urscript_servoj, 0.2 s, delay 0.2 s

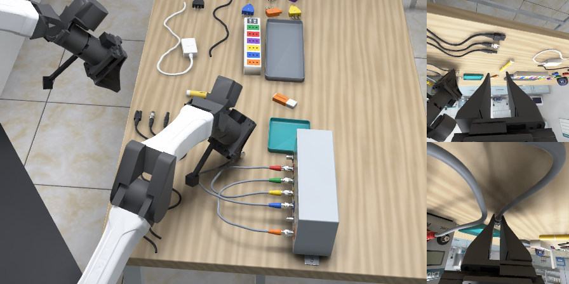R joints 33 66 38 39 101 13, 596 20 20, 59 15 -79, -27 96 -2, 10. L joints 1 -7 126 19 82 -9, 419 276 125, 66 -15 -74, 22 98 0, 26. Camera -42 -908 1210, 37 60 -71, 86 -51 2
servoj([0.5755, 1.1581, 0.6707, 0.6787, 1.7678, 0.2327]) # right
rq_move(220) # right
servoj([0.0199, -0.1280, 2.2042, 0.3357, 1.4342, -0.1512]) # left
rq_move(166) # left

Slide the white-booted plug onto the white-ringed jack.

servoj([0.5725, 0.9998, 0.7201, 0.7824, 1.8984, 0.3710]) # right
rq_move(254) # right
